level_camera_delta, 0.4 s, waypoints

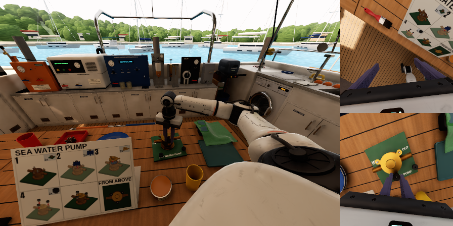R -5 484 465, 0 100 0, 95 0 -32, 25. L -468 285 0, 0 100 0, 69 0 72, 128. Base. Head -46 33. Camera 595, 0 54 84, 100 0 0

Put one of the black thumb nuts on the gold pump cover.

R501502500500603500475 L500500500
